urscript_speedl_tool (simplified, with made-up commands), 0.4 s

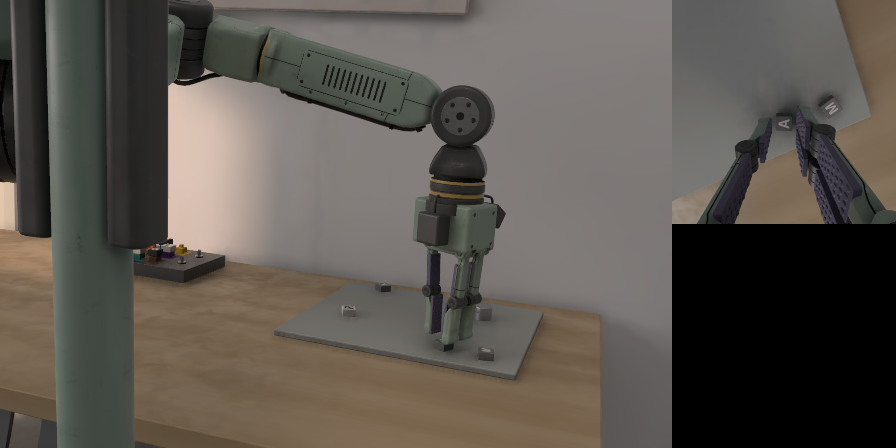R 147 266 860, 0 100 0, 66 0 -75, 25. Base. Camera 1027, 1 18 98, 100 -6 0

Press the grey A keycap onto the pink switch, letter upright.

speedl(in_tool([0.000, 0.000, 0.027, 0.00, 0.00, 0.01]), a=5)
rq_move(201)
set_base([0.000, 0.000, 0.000])
